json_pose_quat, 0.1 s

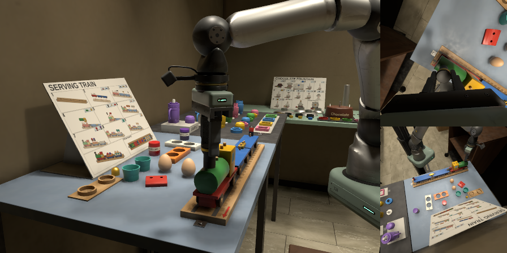R 602 179 149, 0 0 -100, 14 -99 0, 34. Camera 742 759 318, -16 -97 -20, -99 16 1
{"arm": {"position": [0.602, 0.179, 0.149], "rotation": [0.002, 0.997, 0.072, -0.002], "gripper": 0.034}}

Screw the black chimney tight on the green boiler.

{"arm": {"gripper": 0.049}}
